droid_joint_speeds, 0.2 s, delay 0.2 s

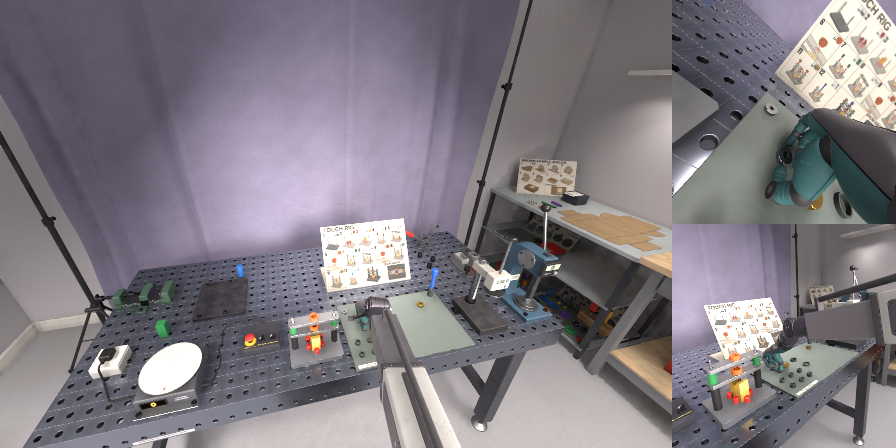R joints 5 76 183 10 -37 -16, 807 -33 855, 4 0 -100, 100 8 4, 16, tips 17 24 104, 17 72 105, 6 36 87, -9 31 79, -18 32 70. Torso joints 712. Base. Camera 44 160 1720, 88 -11 -47, -12 -99 0

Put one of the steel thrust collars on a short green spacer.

[0.00, 0.00, 0.000, 0.00, 0.00, 0.00, 0.92, 0.000, 0.000, 0.000, 0.000, -0.010, 0.000, 0.000, 0.000, 0.000, 0.000, 0.000, 0.000, 0.000, 0.000, 0.000, 0.000, 0.000, 0.000, 0.00]
